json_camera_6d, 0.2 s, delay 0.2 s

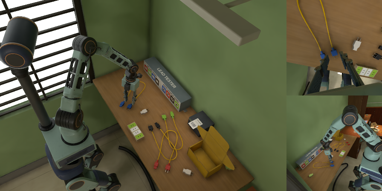R -88 31 1684, -7 72 69, 88 38 -30, 44. Base. Camera 1378, 1 -64 -76
{"arm": {"position": [-0.088, 0.031, 1.684], "rotation": [0.478, -0.588, 0.652, 0.876, 0.375, -0.304], "gripper": 0.044}, "base": [0.000, 0.000, 0.000]}

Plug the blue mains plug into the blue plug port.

{"arm": {"position": [-0.088, 0.035, 1.689], "rotation": [0.476, -0.594, 0.648, 0.877, 0.375, -0.300], "gripper": 0.044}, "base": [0.000, 0.000, 0.000]}
